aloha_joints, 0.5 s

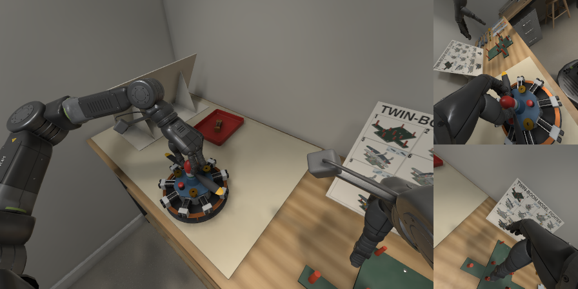R joints 114 49 -67 103 -103 98 -131, 528 -231 1074, 0 0 -100, 100 0 0, 96, tips 15 -12 123, 21 106 124, 4 106 125, -13 107 122, -28 104 102. L joints 121 52 -95 99 126 -70 -37, 477 161 986, 0 1 -100, -14 99 1, 24, tips 16 -27 124, 24 -65 125, 6 -66 125, -10 -42 57, -22 -41 51. Torso joints 178. Base. Camera 282 -162 1398, 51 53 -68, 67 -74 -8
[2.114, 0.916, -1.655, 1.729, 2.196, -1.218, -0.643, 0.25, 0.016, -0.027, 0.124, 0.024, -0.065, 0.125, 0.006, -0.066, 0.125, -0.010, -0.042, 0.057, -0.022, -0.041, 0.051, 1.984, 0.863, -1.161, 1.790, -1.804, 1.718, -2.284, 1.00, 0.015, -0.012, 0.123, 0.021, 0.106, 0.124, 0.004, 0.106, 0.125, -0.013, 0.107, 0.122, -0.028, 0.104, 0.102, 0.178, 0.000, 0.000, 0.000]

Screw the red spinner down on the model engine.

[2.170, 0.973, -1.694, 1.863, 2.009, -1.095, -0.238, 0.34, 0.016, -0.022, 0.124, 0.024, -0.071, 0.125, 0.006, -0.071, 0.126, -0.010, -0.042, 0.058, -0.021, -0.041, 0.052, 1.984, 0.864, -1.160, 1.792, -1.803, 1.719, -2.284, 1.00, 0.015, -0.012, 0.123, 0.021, 0.106, 0.124, 0.004, 0.106, 0.125, -0.013, 0.107, 0.122, -0.028, 0.104, 0.102, 0.178, 0.000, 0.000, 0.000]
